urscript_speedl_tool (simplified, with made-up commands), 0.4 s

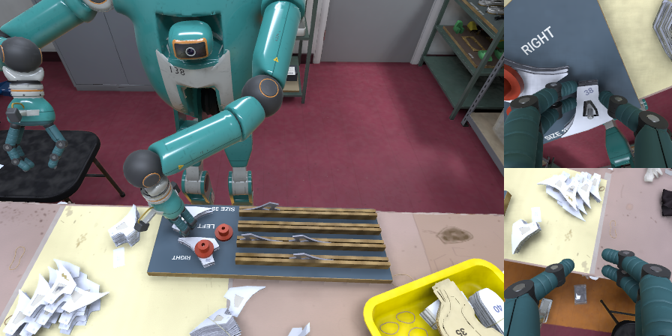R -496 529 500, -2 84 -54, -97 -14 -18, 33, tips 0 -26 145, 12 25 146, -12 25 147. L -190 671 424, 8 99 12, -82 -1 58, 26, tips 0 22 145, 12 -21 147, -12 -21 147. Base. Camera 716, -1 74 67, 100 1 0

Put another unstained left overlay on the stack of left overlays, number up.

right: speedl(in_tool([0.000, 0.000, 0.000, 0.00, 0.00, 0.00]), a=5)
right: rq_move(187)
right: set_thumb([0.000, 0.000, 0.000])
right: set_index([0.000, 0.000, 0.000])
right: set_middle([0.000, 0.000, 0.000])
left: speedl(in_tool([0.000, 0.000, 0.000, 0.00, 0.00, 0.00]), a=5)
left: rq_move(192)
left: set_thumb([0.000, 0.012, 0.002])
left: set_index([0.000, -0.009, 0.000])
left: set_middle([0.000, -0.011, 0.000])
set_base([0.000, 0.000, 0.000])
